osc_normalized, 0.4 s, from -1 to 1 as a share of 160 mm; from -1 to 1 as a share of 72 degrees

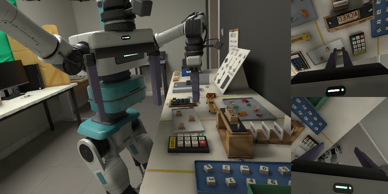R 385 -330 241, 0 -1 -100, -48 -88 1, 128. L 412 40 147, 0 0 -100, 25 -97 0, 21. Base. Camera 639 -630 378, -55 78 -29, 83 54 -12

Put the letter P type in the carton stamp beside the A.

[0.000, 0.000, 0.000, 0.000, 0.000, 0.000, -1.00, 0.455, -0.202, 0.011, 0.001, -0.003, -0.550, 0.78, 0.000, 0.000, 0.000]
